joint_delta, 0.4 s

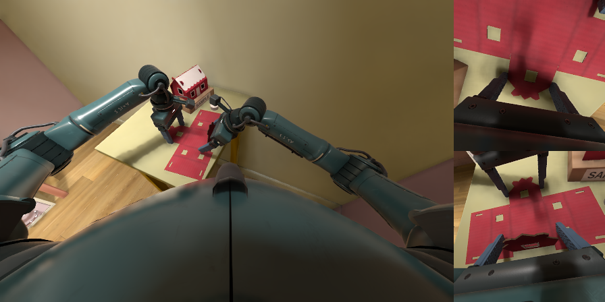R joints 45 19 -59 100 -122 64 -13, 451 75 27, 18 66 -73, 97 -26 0, 104. L joints 57 38 -59 93 -115 99 -60, 489 204 12, 0 -1 -100, -96 27 0, 86. Torso joints 335. Base. Camera 100 1 451, 57 1 -82, 2 -100 0

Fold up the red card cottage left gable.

R494489486469492491488500 L498504509496517496492498 B500500500
